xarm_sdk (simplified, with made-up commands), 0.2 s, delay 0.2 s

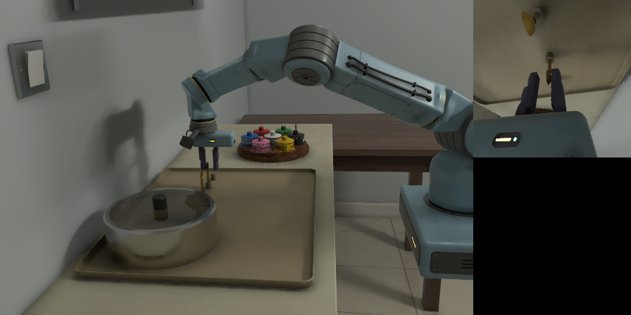R 672 -32 68, 1 1 -100, 100 1 1, 21. Base. Camera 369 1107 457, 18 -94 -30, -98 -18 -5
arm.set_servo_cartesian([672.5, -32.1, 67.9, 179.6, -0.6, 90.8])
arm.set_gripper_position(248)
base.move(0.0, 0.0, 0.0)

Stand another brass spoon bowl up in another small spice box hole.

arm.set_servo_cartesian([672.7, -32.4, 67.4, 179.7, -0.6, 90.8])
arm.set_gripper_position(0)
base.move(0.0, -0.2, 0.0)
